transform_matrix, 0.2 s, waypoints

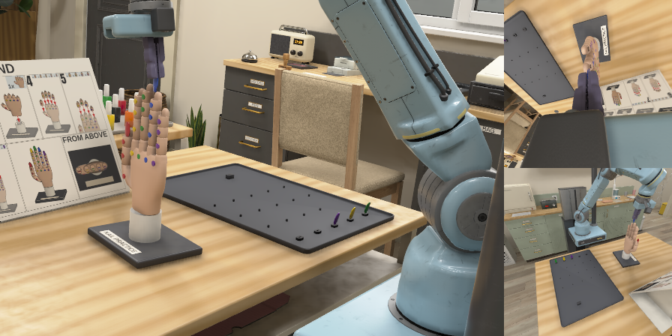R 541 152 307, -21 0 -98, 18 98 -4, 1. Base. Camera -269 901 466, 60 -75 -27, -76 -64 10
matrix: -0.962 0.181 -0.206 0.541 0.184 0.983 0.002 0.152 0.203 -0.036 -0.979 0.307; gripper: 0.001
base: 0.000 0.000 0.000

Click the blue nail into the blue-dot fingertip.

matrix: -0.964 0.171 -0.206 0.541 0.174 0.985 0.000 0.152 0.203 -0.036 -0.979 0.300; gripper: 0.000
